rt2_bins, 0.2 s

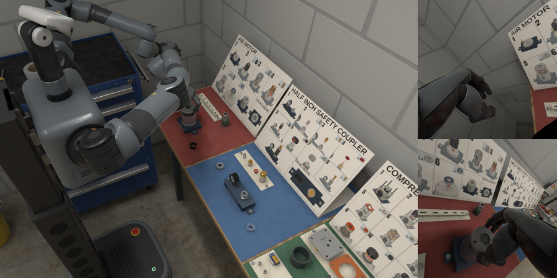R 522 157 936, 3 1 -100, 66 -75 1, 59, tips 17 10 124, 27 86 125, 6 85 124, -13 42 57. L 590 406 1013, 33 17 -93, -81 -45 -37, 26, tips 17 -26 123, 25 -68 124, 6 -68 124, -13 -41 67. Base. Camera 28 -845 1861, 36 60 -71, 86 -52 0

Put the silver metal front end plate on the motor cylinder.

0 128 128 120 128 128 128 138 128 128 128 128 128 128 128 128 128 128 128 128 128 128 128 128 128 128 185 128 128 128 128 128 128 128 128 128 128 128 128 128 128 128
